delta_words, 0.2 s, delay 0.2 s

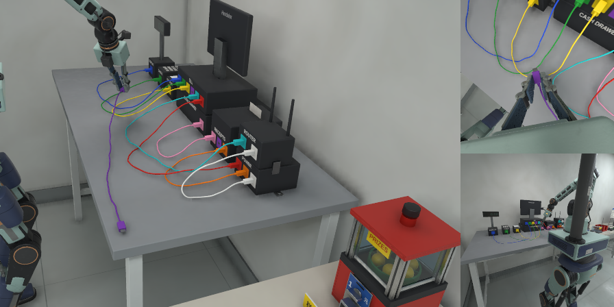R -341 554 1547, 12 90 42, 96 0 -27, 17. Base. Camera 1547, 4 46 89, 100 -8 0

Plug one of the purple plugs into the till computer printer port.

R right 57 up 13 away 2 cw 18 close 17 B500500500
